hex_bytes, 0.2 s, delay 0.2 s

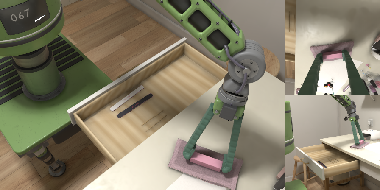R 194 710 325, -11 96 -27, 93 1 -36, 89. Camera 856, 1 79 62, 100 -1 0

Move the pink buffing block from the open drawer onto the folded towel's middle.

80080080080080080063A
